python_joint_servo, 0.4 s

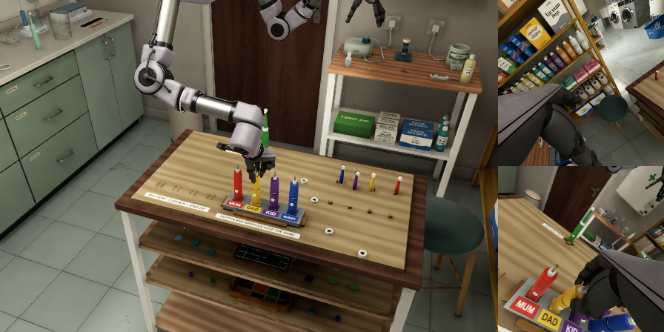R joints -8 36 91 73 -81 -90, 328 -380 150, 1 1 -100, 8 100 1, 21, tips 15 28 125, 22 65 126, 5 63 126, -11 40 66, -27 38 59. L joints 24 2 120 2 -107 1, 521 279 461, 0 0 -100, -100 0 0, 96, tips 15 12 123, 26 -105 124, 5 -106 125, -16 -106 122, -40 -102 103. Torso joints 781. Base. Camera 679 -1402 953, -28 77 -58, 94 35 0
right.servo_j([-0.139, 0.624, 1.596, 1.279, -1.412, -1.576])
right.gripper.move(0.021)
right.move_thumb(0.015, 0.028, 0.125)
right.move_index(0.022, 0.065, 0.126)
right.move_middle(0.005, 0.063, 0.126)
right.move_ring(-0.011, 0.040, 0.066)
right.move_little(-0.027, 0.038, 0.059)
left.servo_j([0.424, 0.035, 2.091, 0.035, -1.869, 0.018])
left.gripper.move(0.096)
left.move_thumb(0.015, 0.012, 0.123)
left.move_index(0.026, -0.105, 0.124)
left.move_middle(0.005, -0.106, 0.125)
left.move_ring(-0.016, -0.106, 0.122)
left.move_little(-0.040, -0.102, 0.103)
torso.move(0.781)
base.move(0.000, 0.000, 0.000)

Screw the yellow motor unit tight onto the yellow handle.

right.servo_j([-0.166, 0.636, 1.618, 1.285, -1.353, -1.497])
right.gripper.move(0.004)
right.move_thumb(0.016, 0.041, 0.121)
right.move_index(0.022, 0.059, 0.123)
right.move_middle(0.005, 0.058, 0.123)
right.move_ring(-0.011, 0.040, 0.063)
right.move_little(-0.027, 0.038, 0.056)
left.servo_j([0.423, 0.036, 2.092, 0.036, -1.869, 0.019])
